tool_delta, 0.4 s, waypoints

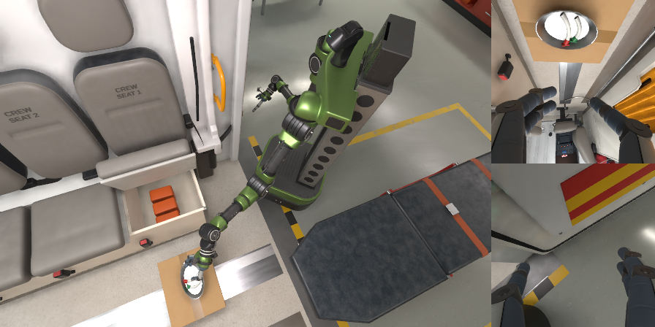R 187 1443 1312, -52 85 6, 24 8 97, 126, tips 0 -75 146, 12 74 147, -12 74 147. L -166 1281 100, -52 77 -37, 42 -15 -89, 49, tips 0 34 146, 12 -33 147, -12 -33 147. Camera 1774, 6 88 47, 100 -7 0

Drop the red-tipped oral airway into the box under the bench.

R443508594 L569483584500500500501t500500500i500500500m500500500
